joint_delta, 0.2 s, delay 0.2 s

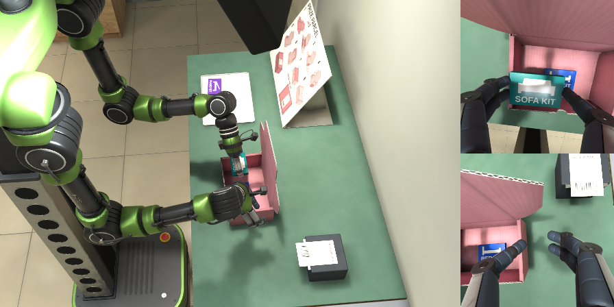R joints 2 -2 111 42 -88 81, 533 -153 137, 44 3 -90, 8 -100 0, 33, tips 0 -26 146, 12 25 146, -12 25 147. L joints -15 1 107 34 -85 109, 491 57 110, 17 2 -99, 7 -100 -1, 80, tips 0 47 145, 12 -49 146, -12 -50 146. Torso joints 698. Base. Camera 448 -878 1434, 1 59 -80, 100 -6 -3

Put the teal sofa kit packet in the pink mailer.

R500499501501500500501t500499499i500500501m500500500 L432539342498624498485t500486499i500514499m500512500 B500500500
